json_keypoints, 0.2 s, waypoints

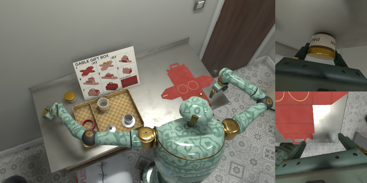R 436 -309 97, 0 -1 -100, 49 -87 0, 110. L 439 856 31, 36 53 -76, -83 56 -1, 73. Base. Camera -363 375 1561, 51 -8 -86, -12 -99 2
{"right": {"points": [436.1, -308.0, 216.6, 403.7, -252.3, 96.3, 467.5, -365.6, 96.9]}, "left": {"points": [395.5, 792.3, 122.9, 400.5, 882.3, 31.1, 478.0, 830.5, 31.8]}, "base": [0.0, 0.0, 0.000]}

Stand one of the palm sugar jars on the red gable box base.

{"right": {"points": [436.1, -308.0, 216.5, 403.6, -252.3, 96.2, 467.4, -365.6, 96.8]}, "left": {"points": [395.8, 792.0, 122.3, 405.3, 879.1, 30.5, 473.6, 833.4, 31.1]}, "base": [-0.1, -0.1, 0.000]}
